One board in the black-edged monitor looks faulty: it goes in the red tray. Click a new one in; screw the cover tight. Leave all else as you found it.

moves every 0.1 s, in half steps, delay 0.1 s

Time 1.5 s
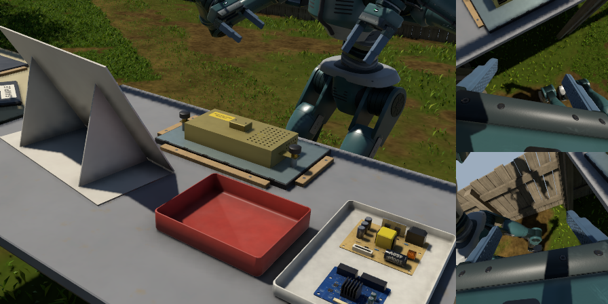C526 R520587627576547455442518421110e494598715 L583584564450585485475502597110e676573562

hold
B504501503
B513505510
B525510519
B538515528
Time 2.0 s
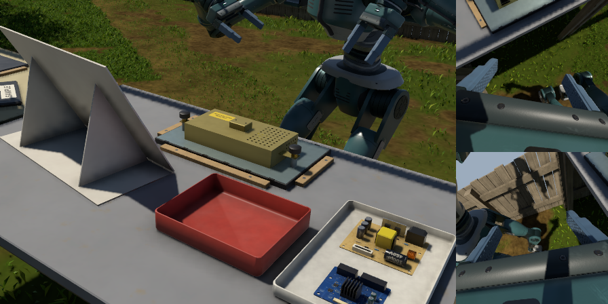C526 R520587623577547457443518420110e492598712 L584583561450585484473503596110e676573561

B548519535
B555522541
B558523543
B558523544
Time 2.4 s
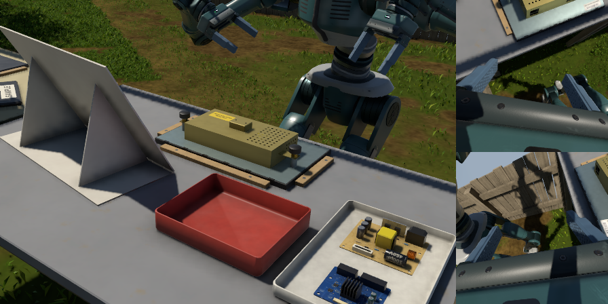C526 R515587593581547465452518414110e480598683 L585584539452585479463502593110e677573551

B556523542
B549520537
B542517531
B531512523
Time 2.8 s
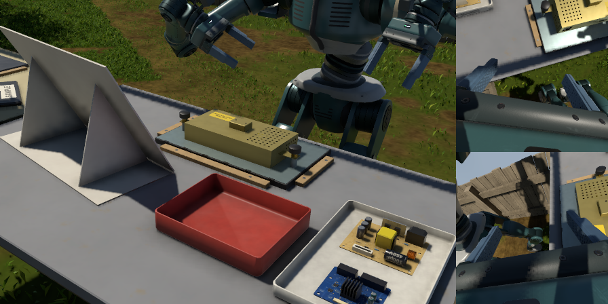C526 R514587561584547475463519409110e468598644 L590584515455585474452502588110e680573538

B519507515
hold
hold
hold
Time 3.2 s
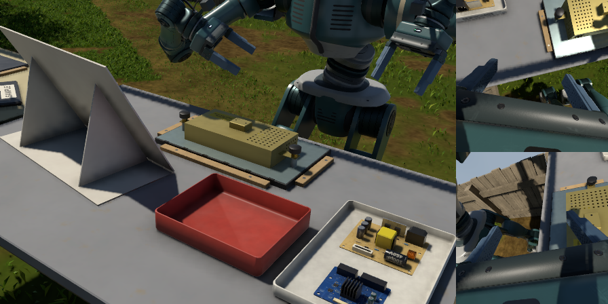C526 R515587552585547478466518408110e465598629 L593584509456585472449502586110e682573533

hold
hold
hold
R494504499505502505495 L494508490497504505494
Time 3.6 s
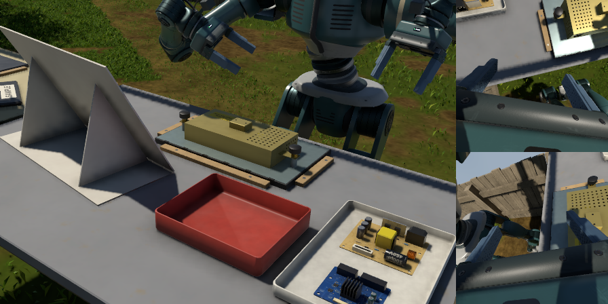C526 R515587552585547478466518408110e465598630 L593584509456585472449502586110e682573533

R487510495510504509486 L488520481493510513483
R480514491515508514500 L483530471489518518500
R474518489518510519490 L476536465486522521472
R470520488519510523500 L472538464483526516500
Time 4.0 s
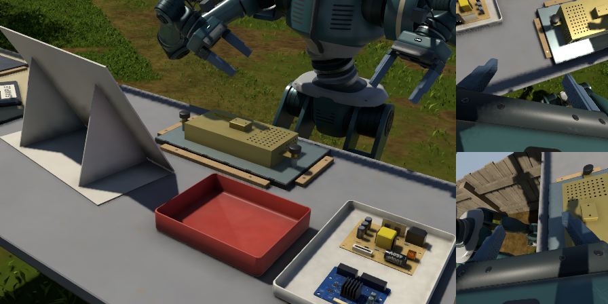C526 R512589551580556479461523411092e463595629 L590588504445579472457503590108e680584536

R470522488519510523490 L470536465483526512467
R468522488519512521500 L464534470480528505500
R468520488519514521490 L461534474479530501474
R468520488519514523500 L456530477481530493500
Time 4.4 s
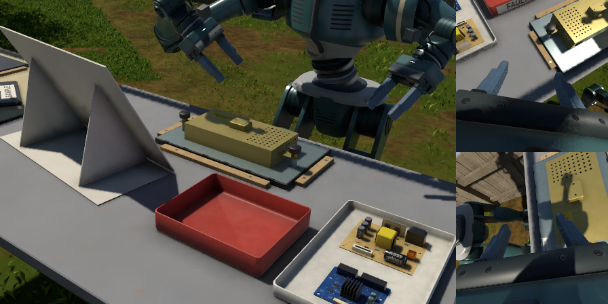C526 R505594549568571482450528418073e461590625 L583596497434571474476513596072e678594541

R470520488519514523489 L453528480483528487480
R469520490517514523500 L451526483486528482500
R469520490514514524489 L448524485489526479490
R468520488514516524500 L447520489494522476500
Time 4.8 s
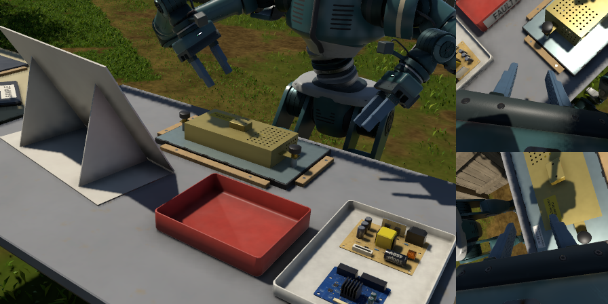C526 R498598546554583486437528428053e460585622 L572602493437575480499525597043e673590532

R468518488514516524493 L444516494497518472500
R468518490514516524500e496472484 L445514498500516467500
R468518490514518524500e493464488 L445512498503514466500
R466518487513518524500e495468486 L448510501504510466500
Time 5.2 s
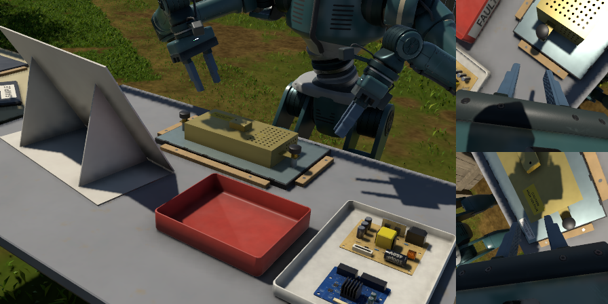C526 R491602544536593490424523439041e460580618 L560606492452587486518525595041e654592519

R468516488511516523500e498470485 L451506504507510465500
R468518490511516523500e498470485 L453504507507510465500e399472466
R468516490510518525500e500474484 L455502507507512465500e408460471
R468516490508518525500 L457502506506512467500e416450475
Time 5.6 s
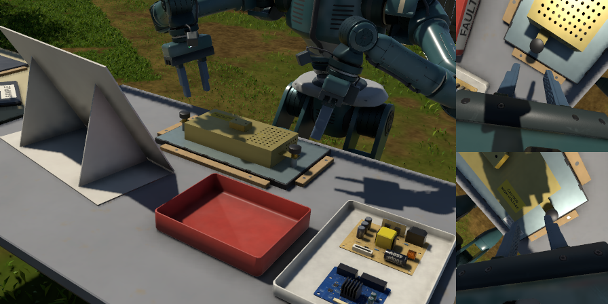C526 R484606542518598495414514451041e459573615 L550607493475597494531514594041e632590510

R470516488508518525500 L459500506506510468500e419446479
R473514491507514520500 L467498506505508472500e433452487
R483508494505516514500e501480490 L476498504503512478500e452456492
R490504498502550507500e497478497 L485498500503540488500e485444488
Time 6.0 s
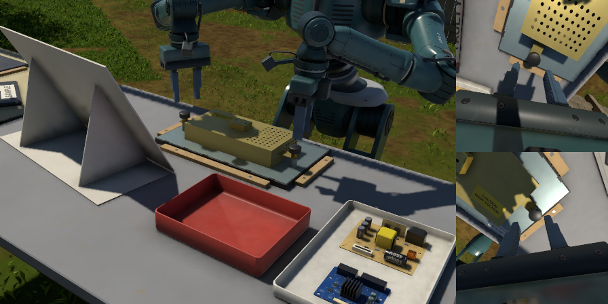C526 R478609540502600500407502462041e460571611 L542608495497600499540502592041e615579506

R496500499501586502500 L496500501500570498500e510436484
R500500500500604500500 L502500499502586500500e517446488
R502500500500608500500 L502500500502588500500
R500500500500608500500 L500500500502588500500
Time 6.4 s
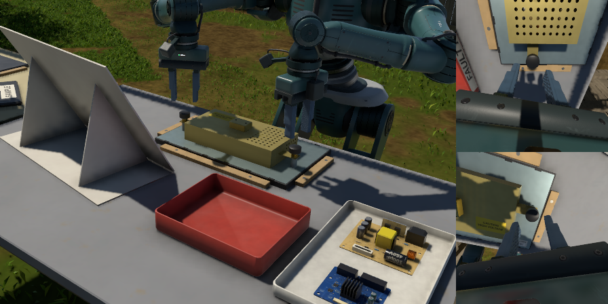C526 R478609539500600500403500522041e460568611 L541607495501600500579500561041e614568504

R500500500502608500500e498490501 L500500500502588500500
R500500500502608500500 L500500500502588500500
R500500500500608500500 L500500500500588500500
R502502500500608500500 L500500500500588500500
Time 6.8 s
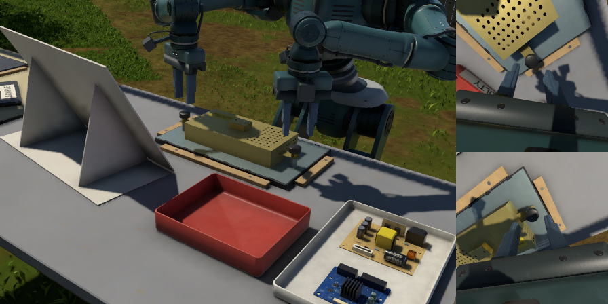C526 R477609539500600500448500585041e460568611 L541608495500600500600500501041e614566503

R500500500500608500500 L500500500500588500500
R500500500500610498500 L500500500502588500500
R500500500500608498500 L500500500500588498500
R500500500502608500500 L500500500500588498500
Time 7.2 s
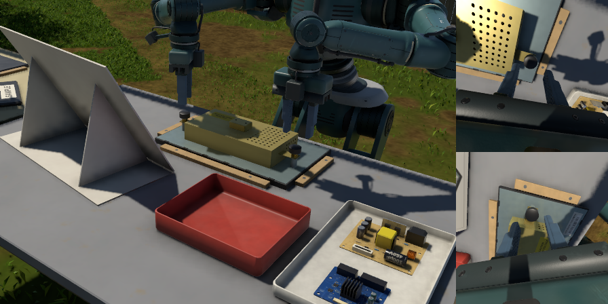C526 R478609539500600500524500597041e460569611 L541607495500600500580500441041e615565503

R500500500502600500500 L498500500500582500500
R500500500500564500500 L500500500502552500500
R500500500500524500500 L500500500500520500500
hold
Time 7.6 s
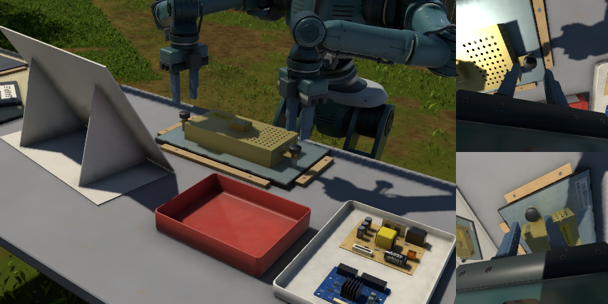C526 R478609539500600500573500568041e461571611 L541608495500600500544500410041e615564503

hold
R500510500500500500497 L500510502500500500497
R500520500 L499520504
R498532500 L499532504500500500497
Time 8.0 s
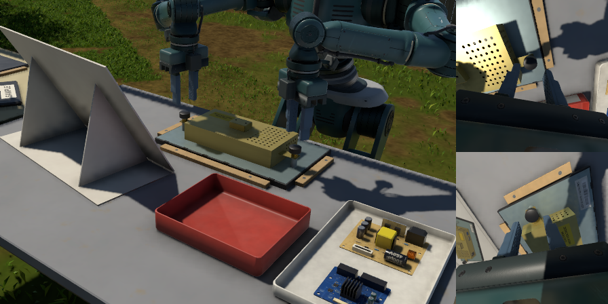C526 R478610539500600500574500568038e461571611 L540609495500600500544500410038e615564503

R498538500 L497538503
R500538500 L500536502
R500528500 L500528502
R500520500500500500497 L500520500
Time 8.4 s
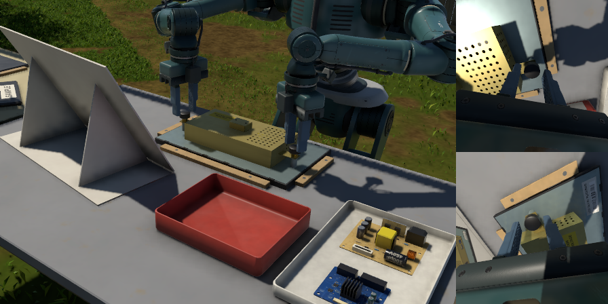C526 R477618539500600500574500568038e461574611 L540616496500600500544500410036e615568504

R500514500 L500514500
L500508500
L500502500
hold
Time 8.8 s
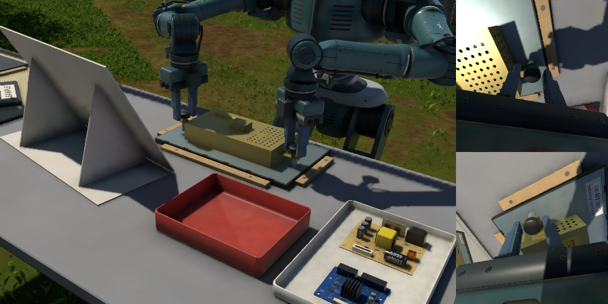C526 R477620539500600500574500568035e461576612 L540619496500600500544500410036e615569504

R500500500498500500465 L500498500500500500464
hold
R498500500500500500500
hold
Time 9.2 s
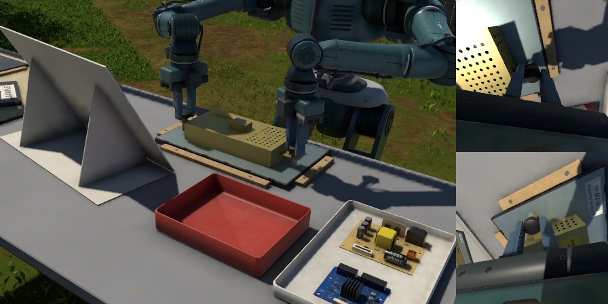C526 R478620539500600500574500568025e461576612 L540618496500600500544500410025e615569504

hold
hold
R498500500500454500500 L500500500500454500500
R498500500500406500500 L498500500500406500500
R498500500500386500500 L498500500500386500500
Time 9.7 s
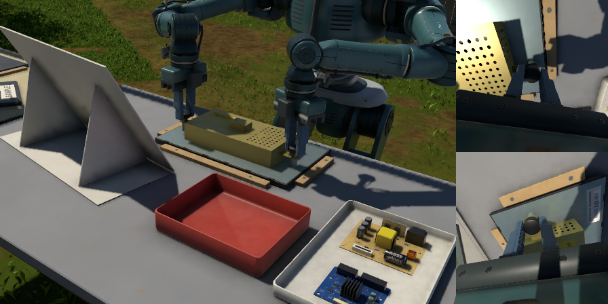C526 R478620539500600500557500582025e461576612 L540618496500600500563500422025e615569504

R498500500500386500500 L498500500500386502500
R498498500500386500500 L500498500498386501500
R498498500498384500500 L500498500498384501500
R498498500498384500500 L498498500498384501500
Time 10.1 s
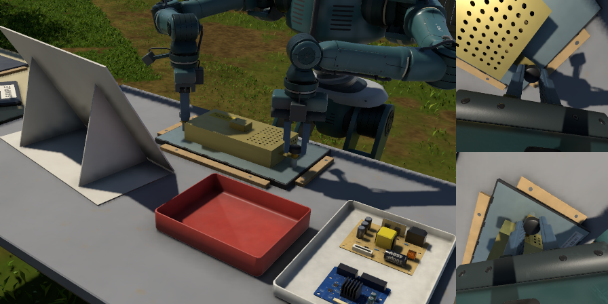C526 R478620539500600501477500597025e460573612 L540618496500600501600500494025e615571504

R498498500498386500500 L498498500498386500500
R498498500498388500500 L498498500498388500500
R499498498498384500500 L500498500498384500500
R499498498498386500500 L500498500496386499500
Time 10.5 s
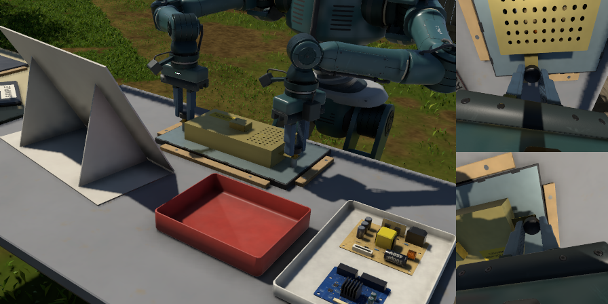C526 R477620539500600501413499548025e460571612 L540618496500600501571499570025e615573504

R499498498498384500500 L500498500496384499500
R500498500498384500500 L498496500496384499500
R500498500499386498500 L498496500496386499500
R500496500499386498500 L498496500496386501500e497516505
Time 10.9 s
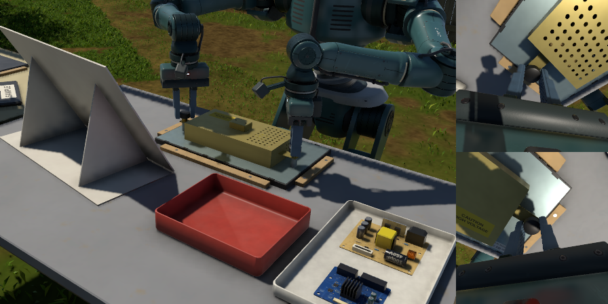C526 R477620539499600501406499467025e460570612 L540618496500600501495499600025e614575505

R500496498499386498500 L498496500496386501500
R500496498499384498500 L500496500496384499500
R500496500499386498500 L500496500496386499500e500494498
R500496500499384498500 L500496502496386499500
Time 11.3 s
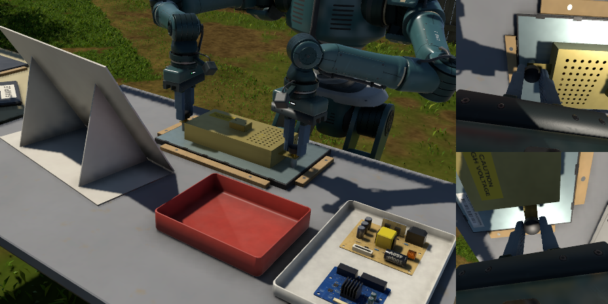C526 R477620539499600500461500408025e459568612 L540618496500600501422499563025e614578506

R500496500499386498500 L500496502496386499500
R500496500500386498500 L500494502496384499500e496502501
R500496500500386500500 L500494502498386500500e499488498
R500496500498386500500 L500494502498386500500
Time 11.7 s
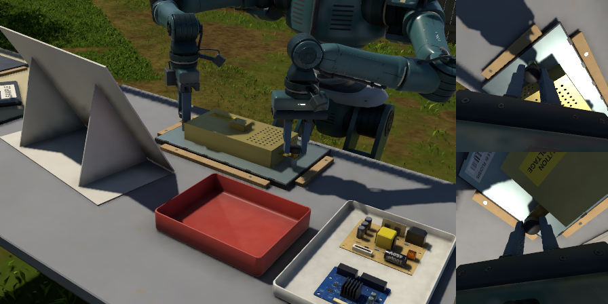C526 R477620539500600500542500409025e459567612 L540618496499600500401500485025e614578506

R500496500498384500500 L500494502498386500500
R500494500498386500500 L500494502498386500500
R502494500498394500500 L498494501498394500500
R502494500498430500500 L500494500498432500500
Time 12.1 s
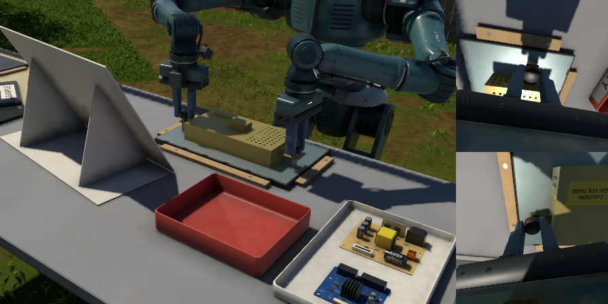C526 R477620539500600500595500470025e459565612 L540618496500600500444500417025e614579506

L500494500498474500500
hold
hold
R502494500498500500510 L500494502498500500510
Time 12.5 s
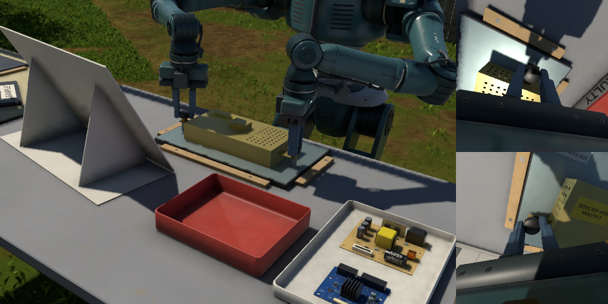C526 R477620539500600500600500490025e459565612 L540618496500600501462501407025e613580507

hold
hold
hold
R498504500502508499500 L500502498500508500500
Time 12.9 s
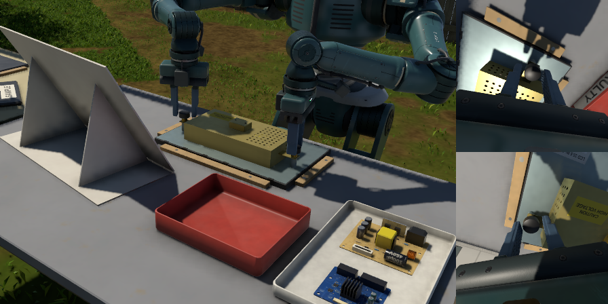C526 R477619539500600500600500490035e459565612 L540617496500600500463500407035e613579507

R500502500502546499500 L502502500500546500500
R500500500500588500500 L502502500500588498500
R500500500500610500500 L500500500502610499500
R500502502500614500500 L500498498502614500500
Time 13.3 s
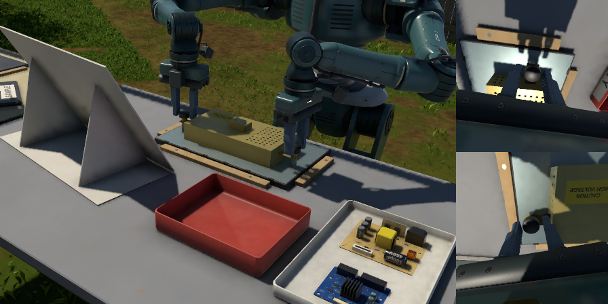C526 R477619539500600500587500450035e459565612 L540618496500600500427500431035e613578506

R500502502502614500500 L500500498502614500500
R500500500502614500500 L500502500500614500500
R500500498500616500500 L498500500500614500500
R500500500500616500500 L500500500500614498500
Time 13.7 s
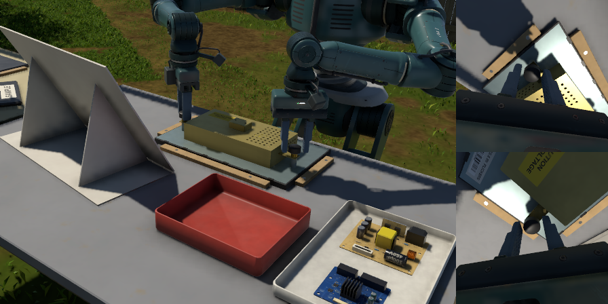C526 R477619539500600500521500402035e459567612 L540618496500600500400500508035e614575505

R500500500500614500500 L500500500502614499500
R498500500500614500500 L500500500502616500500
R500500500500614500500 L502500500502616500500
R500502500500614500500e500502500 L502500500500614500500
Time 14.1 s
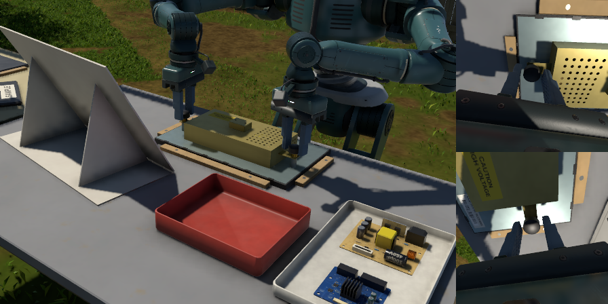C526 R477619539500600500442500419035e459568612 L540618496500600500439500579035e614573505

R500500500500616500500 L500500500500614500500
R500500500500614500500 L500500500502614499500
R500500500500614500500 L500500500502614499500
R500500500500616500500 L500500500502616500500
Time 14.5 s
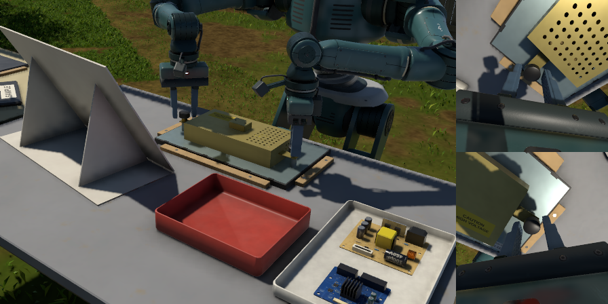C526 R477620539500600500401500490035e459569612 L540618496500600500518500598035e615571504

R500500500500614498500 L500500500500614500500
R500502500500614498500 L500500500500616500500
R500500500502612500500 L500500500502614499500
R500500500502614500500 L500500498502614499500
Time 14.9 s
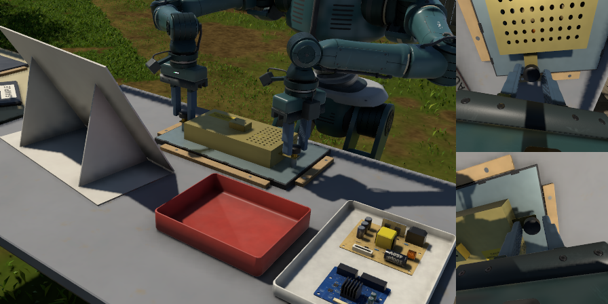C526 R477620539500600500426500567035e460571612 L540618496500600500586500552035e615569504

R500500500500614500500 L498500500502612500500
R500502500500614500500 L500500500502614500500
R500500500502614500500 L500500500500614500500
R500500500500616500500 L500502500500616500500
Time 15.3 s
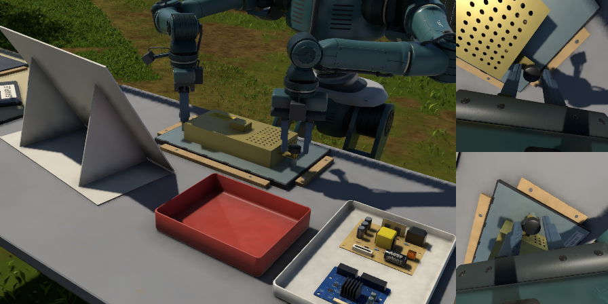C526 R477620539500600500500500600035e460573612 L540618496500600500596500471035e615568504

R498500500500614500500 L500502500500614498500
R498502501500606498500 L500500500502606499500
R500500500500568500500 L500498500502568500500
R500500500500526500500
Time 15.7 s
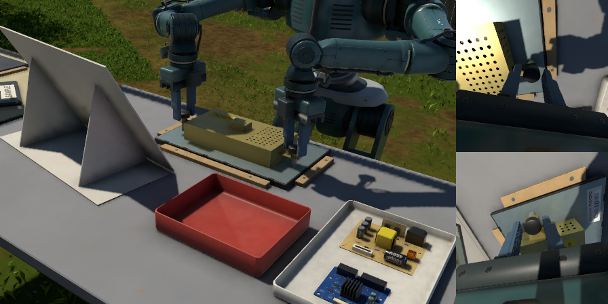C526 R477620539500600500570500571035e461575612 L540618496500600500548500412035e615566503

hold
hold
R500500500500498500465 L500500500500500500465
hold
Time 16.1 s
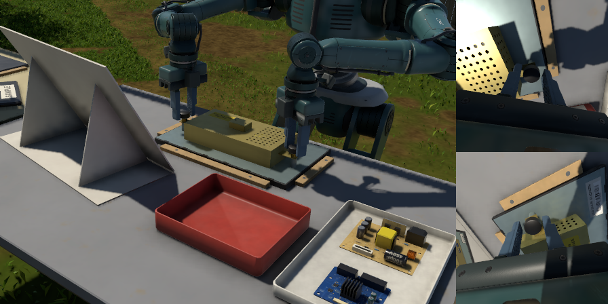C526 R477620539500600500574500568035e461576612 L540618496500600500544500410034e615566503

hold
hold
R498500500500494500500 L500500498498492500500
R498500500500454500500 L500500498498454500500
